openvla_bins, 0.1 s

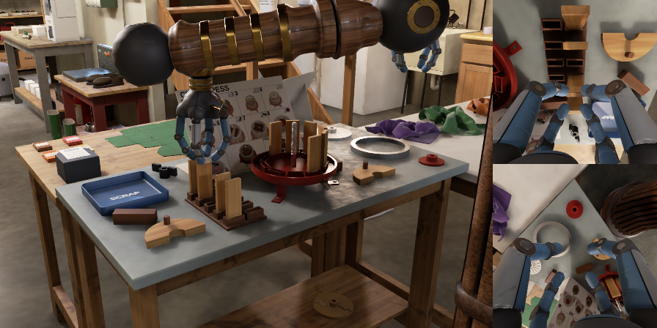R 528 -314 1609, 1 94 35, -78 23 -59, 70, tips 0 -45 179, 44 0 179, 0 44 179, -44 0 179. L -114 -26 1362, 1 94 35, -19 35 -92, 38, tips 0 29 179, 29 0 179, 0 -29 179, -28 0 178. Camera 605, -1 -94 -35

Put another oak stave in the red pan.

128 128 128 128 128 128 91 128 128 128 128 128 128 128 128 128 128 128 128 128 130 129 128 128 128 49 128 128 128 128 128 128 128 128 128 128 128 128
